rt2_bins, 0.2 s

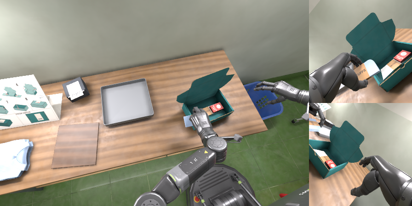R 465 -231 193, 37 17 -91, 83 38 41, 83, tips 15 -2 124, 24 96 126, 6 96 125, -10 40 66, -21 39 59. L 487 126 172, 35 -8 -93, -91 19 -36, 48, tips 16 -16 124, 24 -79 125, 6 -79 125, -10 -43 56, -22 -42 51. Base. Camera 317 406 910, 41 -15 -90, -39 -92 -3

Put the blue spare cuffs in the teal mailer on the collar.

0 128 128 128 128 128 128 34 128 128 128 128 128 128 128 128 128 128 128 128 128 128 128 135 95 121 129 132 146 165 128 128 128 128 128 128 128 128 128 128 128 128 128 128 128 128 128 128
